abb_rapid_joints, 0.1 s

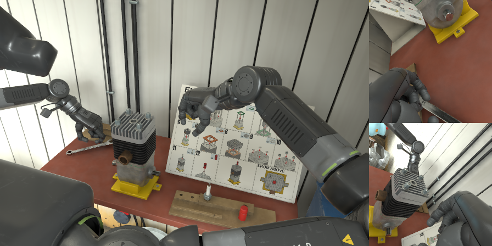R joints 120 69 -89 114 119 -55 -16, 455 -184 272, 13 23 -96, 48 84 26, 16, tips 15 25 124, 15 69 125, 7 43 74, -10 41 66, -21 40 59. L joints 91 44 -90 70 121 -62 -68, 588 214 27, 4 -2 -100, -13 99 -2, 14, tips 17 -26 107, 17 -67 108, 6 -44 74, -10 -40 66, -21 -39 60. Torso joints 185. Base. Camera -108 -326 633, 82 23 -52, 30 -95 5
T_ROB_R: MoveAbsJ [120.2,69.4,-88.7,114.2,118.5,-55.1,-15.5], vmax, fine, tool0;
T_ROB_R: g_MoveTo 16.5;
T_ROB_R: Set_thumb [14.8,24.6,124.3];
T_ROB_R: Set_index [15.4,68.9,125.4];
T_ROB_R: Set_middle [6.5,43.2,74.5];
T_ROB_R: Set_ring [-9.7,40.6,66.1];
T_ROB_R: Set_little [-21.0,39.6,59.4];
T_ROB_L: MoveAbsJ [91.1,44.1,-90.2,69.9,120.8,-62.2,-67.8], vmax, fine, tool0;
T_ROB_L: g_MoveTo 13.9;
T_ROB_L: Set_thumb [16.8,-26.4,106.9];
T_ROB_L: Set_index [17.5,-67.1,107.8];
T_ROB_L: Set_middle [6.5,-43.5,74.3];
T_ROB_L: Set_ring [-10.0,-40.5,66.0];
T_ROB_L: Set_little [-21.3,-39.0,59.8];
Set_torso [185.4];
Set_base [0.0,0.0,0.0];

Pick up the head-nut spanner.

T_ROB_R: g_MoveTo 16.2;
T_ROB_R: Set_thumb [14.9,24.4,124.3];
T_ROB_R: Set_index [15.4,69.1,125.4];
T_ROB_R: Set_ring [-9.8,40.7,65.3];
T_ROB_R: Set_little [-21.3,39.6,59.0];
T_ROB_L: MoveAbsJ [91.8,46.8,-91.9,75.5,116.7,-55.2,-55.5], vmax, fine, tool0;
T_ROB_L: g_MoveTo 13.4;
T_ROB_L: Set_thumb [16.7,-26.5,106.9];
T_ROB_L: Set_index [17.4,-67.1,107.8];
T_ROB_L: Set_middle [5.7,-43.4,73.9];
T_ROB_L: Set_ring [-10.0,-40.6,66.0];
T_ROB_L: Set_little [-21.3,-39.3,59.5];
